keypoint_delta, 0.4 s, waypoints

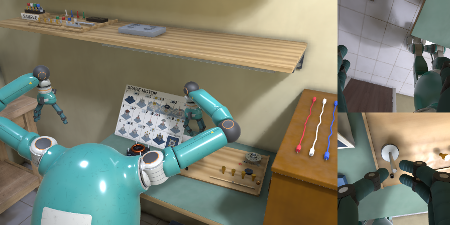R 125 803 1311, 10 99 -5, 87 -11 -48, 15, tips 0 -16 145, 12 16 146, -12 16 146. L -565 720 1312, 0 100 0, 98 0 -22, 126, tips 0 75 145, 12 -74 147, -12 -74 147. Camera 1815, 0 46 89, 100 0 0

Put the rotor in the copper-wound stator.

R500559500496500503504499499t500500501i500501501m500501501 L500500500500500501500500500
